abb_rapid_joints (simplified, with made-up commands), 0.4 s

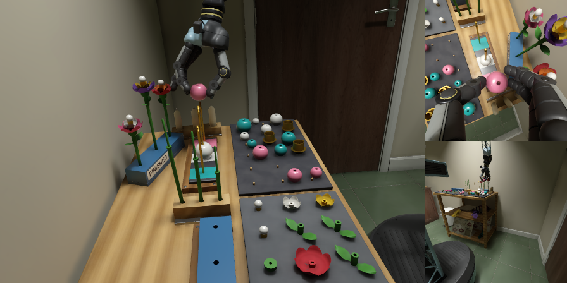R joints 30 47 42 99 -10 32 15, 800 105 991, 18 40 -90, 98 -16 12, 42, tips 0 -32 176, 30 24 176, 0 33 178, -30 94 176. Torso joints 553. Base. Camera 573 910 1252, 22 -86 -46, -97 -20 -10
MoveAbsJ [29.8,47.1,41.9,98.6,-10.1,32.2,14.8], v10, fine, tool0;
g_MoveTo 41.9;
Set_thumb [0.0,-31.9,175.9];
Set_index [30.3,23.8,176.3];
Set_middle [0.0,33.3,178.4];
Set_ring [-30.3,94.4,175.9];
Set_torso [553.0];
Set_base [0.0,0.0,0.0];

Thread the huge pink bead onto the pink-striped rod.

MoveAbsJ [28.7,49.8,40.2,98.9,-10.9,29.1,14.3], v100, fine, tool0;
g_MoveTo 27.0;
Set_thumb [0.0,-22.4,174.0];
Set_index [30.3,22.6,176.7];
Set_middle [0.0,20.9,175.4];
Set_ring [-30.3,94.5,175.8];
